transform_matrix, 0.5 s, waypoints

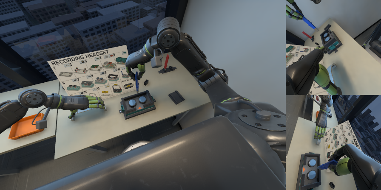R 400 -105 266, 0 0 -100, 52 86 -1, 2, tips 15 37 124, 24 54 125, 6 54 125, -10 42 58, -22 41 53. L 382 176 112, 1 0 -100, -1 100 0, 96, tips 15 35 107, 21 -129 108, 4 -130 109, -12 -130 105, -30 -122 87. Base. Head -20 58. Camera 88 -23 623, 50 -18 -85, -34 -94 0
right matrix: -0.856 0.517 -0.003 0.400 0.517 0.856 -0.005 -0.105 0.000 -0.006 -1.000 0.266; gripper: 0.002; thumb: 0.015 0.037 0.124; index: 0.024 0.054 0.125; middle: 0.006 0.054 0.125; ring: -0.010 0.042 0.058; little: -0.022 0.041 0.053
left matrix: -1.000 -0.007 0.009 0.382 -0.007 1.000 -0.004 0.176 -0.009 -0.004 -1.000 0.112; gripper: 0.096; thumb: 0.015 0.035 0.107; index: 0.021 -0.129 0.108; middle: 0.004 -0.130 0.109; ring: -0.012 -0.130 0.105; little: -0.030 -0.122 0.087
base: 0.000 0.000 0.000
head: -0.347 1.010

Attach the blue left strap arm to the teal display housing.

right matrix: -1.000 0.018 -0.002 0.387 0.018 1.000 0.003 0.001 0.002 0.003 -1.000 0.228; gripper: 0.000; thumb: 0.016 0.044 0.122; index: 0.023 0.050 0.124; middle: 0.006 0.050 0.124; ring: -0.011 0.042 0.058; little: -0.021 0.040 0.053
left matrix: -1.000 -0.007 0.007 0.382 -0.007 1.000 -0.017 0.177 -0.007 -0.017 -1.000 0.111; thumb: 0.015 0.036 0.106; middle: 0.004 -0.129 0.109; ring: -0.012 -0.130 0.106; little: -0.031 -0.124 0.085
head: -0.336 0.998
